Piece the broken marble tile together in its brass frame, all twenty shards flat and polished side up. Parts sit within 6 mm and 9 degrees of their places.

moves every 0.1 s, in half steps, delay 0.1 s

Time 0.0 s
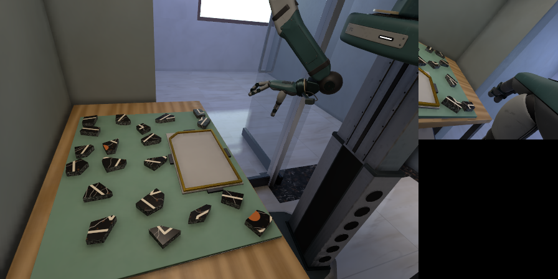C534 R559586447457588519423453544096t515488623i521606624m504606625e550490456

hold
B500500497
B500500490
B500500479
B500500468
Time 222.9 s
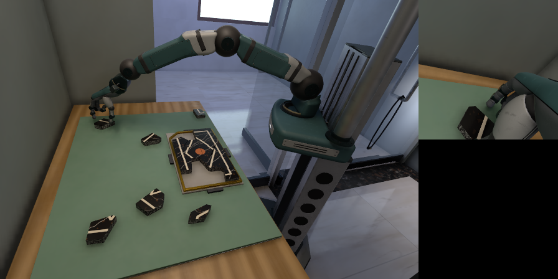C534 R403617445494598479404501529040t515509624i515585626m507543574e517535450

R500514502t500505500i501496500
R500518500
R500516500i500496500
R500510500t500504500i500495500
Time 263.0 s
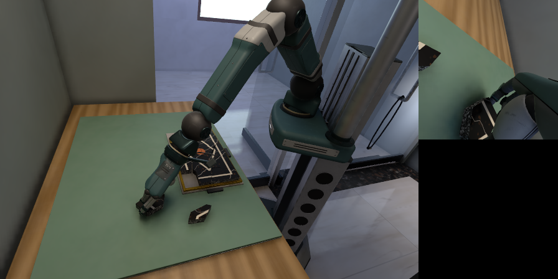C534 R471622350474595515450500413047t515504624i515587625m506544569e546509408

R495496503485536476500
R495496503483538477500m500500497
R495500503480538479500
R495500503480538481500
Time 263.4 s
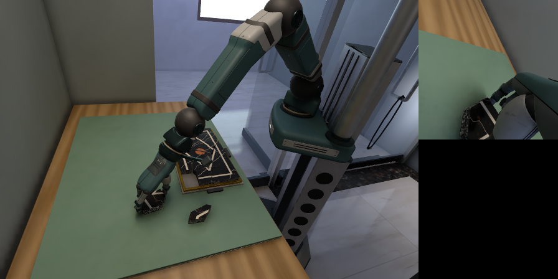C534 R471622350493600507429500430047t515504624i515587625m506544566e545510409

R497498505479538483500t502512500m500500497
R499500506477540484500
R499500506477540486500
R499500506474538488500m500501499
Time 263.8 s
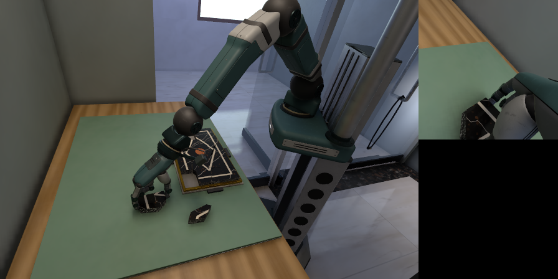C534 R471622350504600492413500451047t515504624i515587625m506544563e544510410

R499500506474538490500
R500500508471536491500
R500500508471536493500
R501502506468536495500
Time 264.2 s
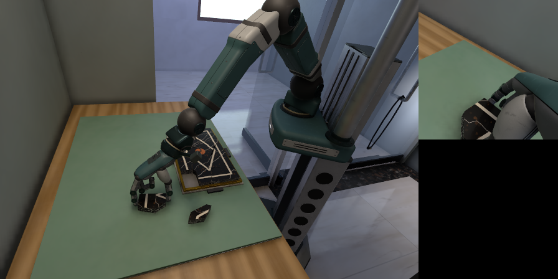C534 R471622351507595471403500477047t516504624i515587625m506545563e544509411

R501502506466534494500
R502502507470528497500
R502502507473522500500t500508500i500491500
R503502505484514500500t500503500i500497500
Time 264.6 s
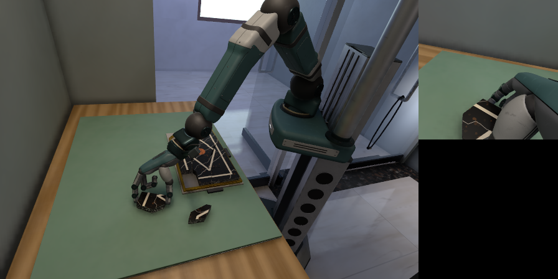C534 R471622351500586449400500499047t516504624i515587625m506545563e544508412

Rt500499500i500501500
Rt500497500i500503500
Rt500495500i500505500
Rt500493500i500508500m500499505
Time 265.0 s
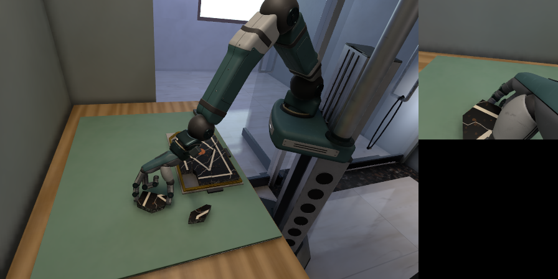C534 R471622351498583444400500504051t515501624i514590625m506545563e543509412

Rt500497500i501506500m500498507
R500500500500500500500i501503500m500499509
hold
Ri500499500m500501504
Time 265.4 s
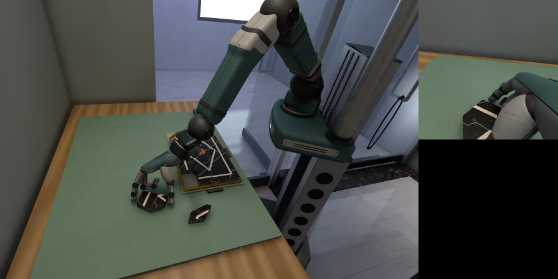C534 R471622351498583444400500504057t515498624i515596625m506543572e543509412

Rm500500502
Rm500500502
hold
R500496500
R500480498503496503500
R500462498509490506500t500506500i500494500
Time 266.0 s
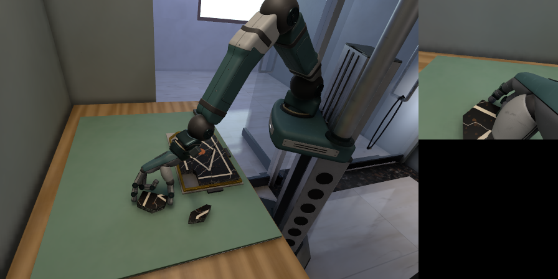C534 R471621351498583445400500503056t515498624i515595625m506543574e544508412

R500464498520478513500
R499476494532466520500i500494500
R500486492538458523500i500498500
R502488492540456524500t500506500i500494500m500500499
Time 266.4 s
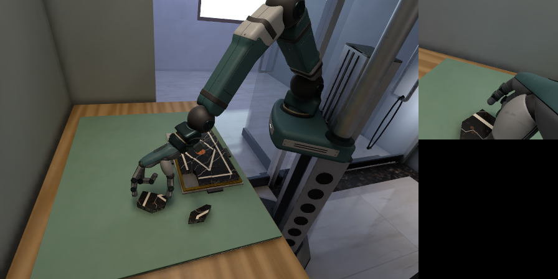C534 R471615351498590456401492487048t516503624i515589625m506543574e547505414

R501490494540456524500t500503500i500497500m500500499
R501494494539454526500i500499500m499500500
R502498492537454525500t500499500i500502500m500500501
R504500493537454525500
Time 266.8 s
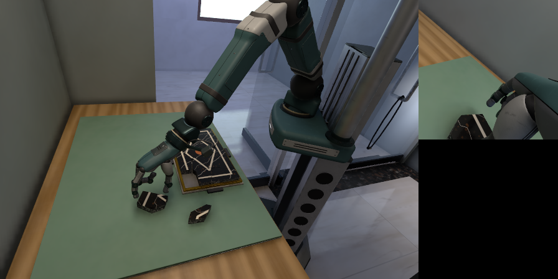C534 R471614351491598482414483452043t515507624i515585625m506543574e548504413

R506502493537454525500
R506504493537454525500
R505508495537454525500
R505510495535456525500
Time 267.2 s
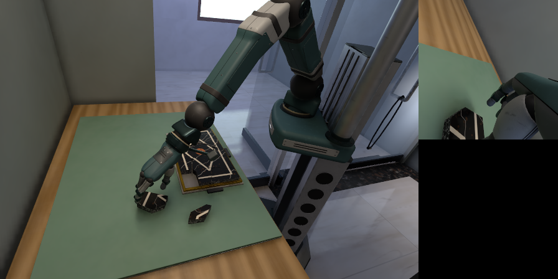C534 R471614350474597504439487422044t516506624i515587625m506543575e549504412

R505514497528462521500
R504516499523470516500
R502512499512484509500
R500504500503494503500
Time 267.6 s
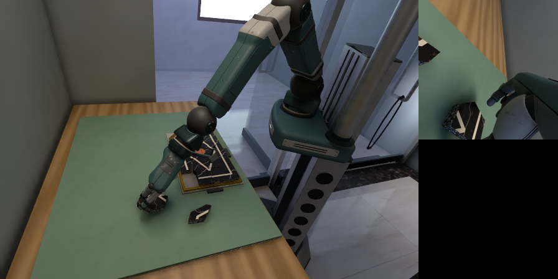C534 R471617350457589515465499406044t516506624i515587625m506543575e549506410

hold
hold
R502508500
R502514499t500505500i500494500
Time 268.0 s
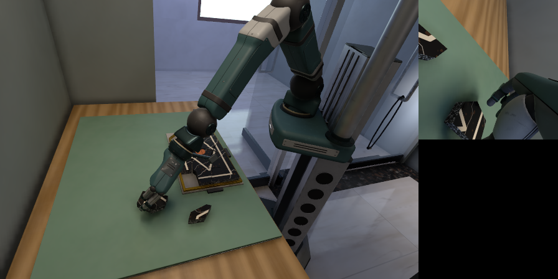C534 R471617350455588515468500405044t516506624i515587625m506543575e548506409

R502518499
R500516500
R500510500t500504500i500495500
Rt500504500i500495500
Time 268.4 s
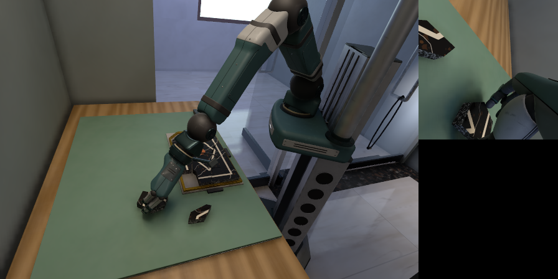C534 R471621350455588515468500405036t516511624i515581625m506543575e547508408

Ri500495500
Rt500499500i500495500
Rt499500500i500499500
Rt500504500i500496500m500500499
Rt500510499i500493499m500500497
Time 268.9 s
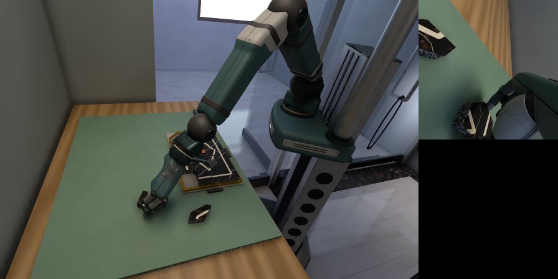C534 R471621350455588515468500405033t515512624i515576625m506543575e547508408

Rt501512499i501491499
R500500500500502498500m500500497
R500498500498508491500t500512499i501489498m500500497
R498498501495514486500m500500497
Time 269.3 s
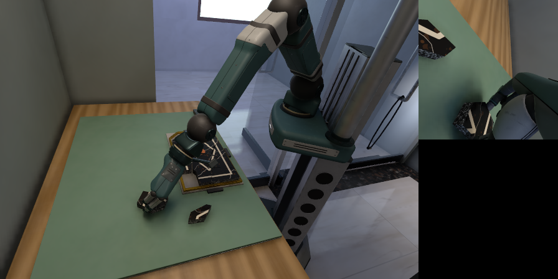C534 R472621350456589515467500405031t515514624i515576625m506544572e547508408

R496498501492520482500m500500497
R496498501491524479500m500500497
R496498501489528479500
R496498501488528481500t501512499m500500497
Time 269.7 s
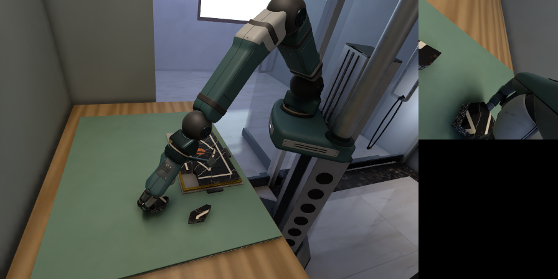C534 R471621350472595515452500412030t515514624i515576625m506544567e546509408

R496498501488528481500
R495498503488528483500m500500497
R495498503485528484500
R497498503485530484500
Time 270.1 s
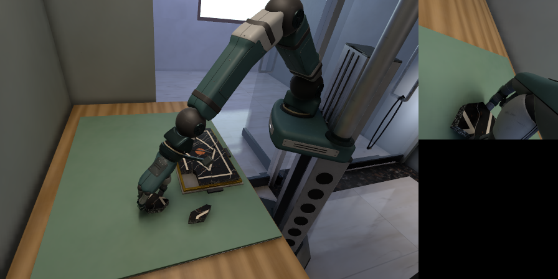C534 R471621350487598511437500422030t514514624i515576625m506544565e545509409

R497498503485530486500t502511499m500501499
R497500503485528486500
R497500503484528488500
R499500504482530488500
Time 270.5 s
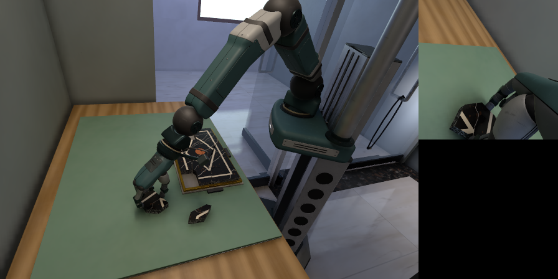C534 R471621350500600500420500440031t515514625i515576625m506545563e544510410

R499500504482530490500
R499500504481528491500
R499500504483524492500
R499496504487520493500
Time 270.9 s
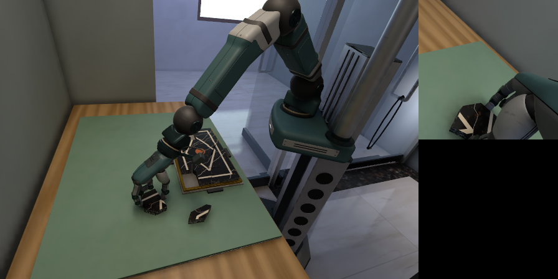C534 R471621350506599488410500456031t515514625i515576625m506545563e544509410

R499472504491512496500
R501448506
R503436532502502500500
R506440561506502499500
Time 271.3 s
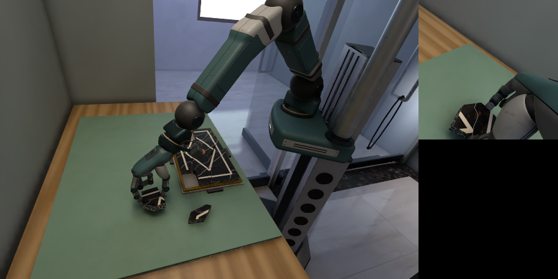C534 R471616351507598480406500466031t516514625i515576625m506545563e546506413

R508454586509504498500
R511472601509506498500
R514484606509506498500
R515490608511506496500
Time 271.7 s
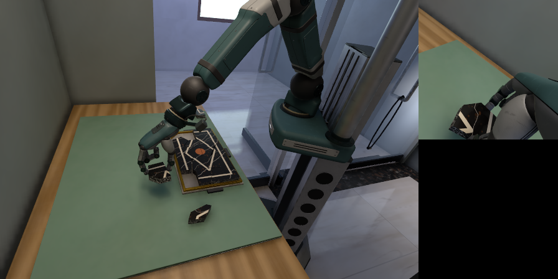C534 R473606367507599485405502469031t516514625i515576625m506545563e552497422

R519492611511508496500
R521496612509508496500t500512499
R521500610509508496500
R523502610510510494500
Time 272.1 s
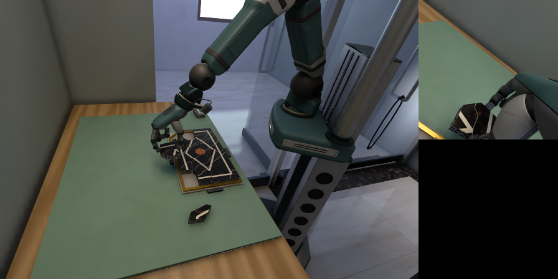C534 R477604391509599491403506475031t516514625i515576625m506545563e558490432

R525504611510510494500
R527508611510510494500
R530514608510510494500
R529520603508510494500
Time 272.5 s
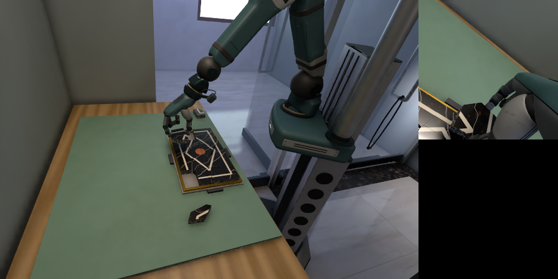C534 R483606416512599497402512484031t515514625i515576625m506545563e564486441

R525526586507510496500
R518530564505508495500
R510522537
hold
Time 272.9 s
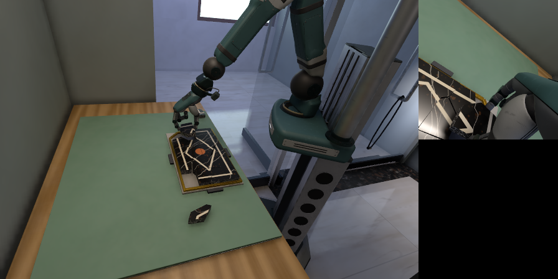C534 R488611431515599500402515490031t515514625i515576625m506545563e563486444

hold
hold
Rt499511498
hold
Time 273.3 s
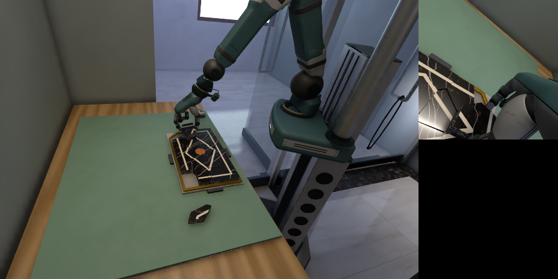C534 R489612433516599501402516490031t515514625i515576625m506545563e563486445

R500500502502498500500
R498504501502496500500
R498508501502496500500
R500512500
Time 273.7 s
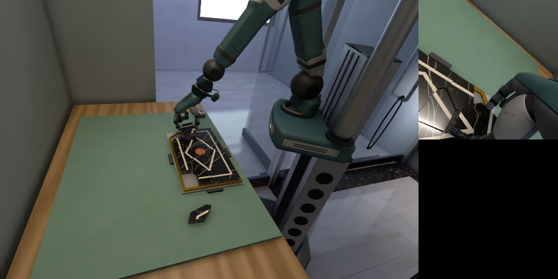C534 R488612433516599502402516489031t514514624i515576625m506545563e562487445

R500514500
R500514500
R500514502
R501514502
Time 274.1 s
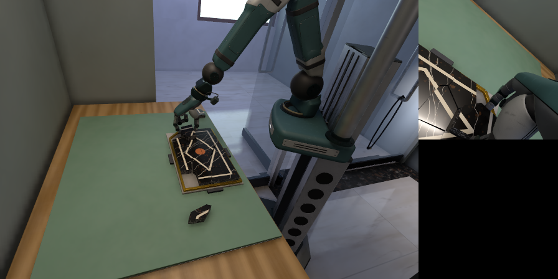C534 R488616433516599502402516488031t514514624i515576625m506545563e559488445

R502512500
hold
R500504500t501506500i501494500
Rt499500500i500500501
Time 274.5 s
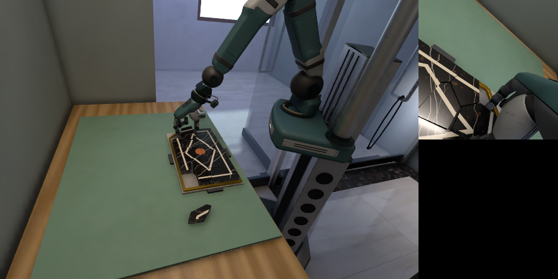C534 R488618433516599502402516488031t514514624i515576625m506545563e558489444

Rt500498500i500502500
Rt500496500i500504500
Ri500504499
hold
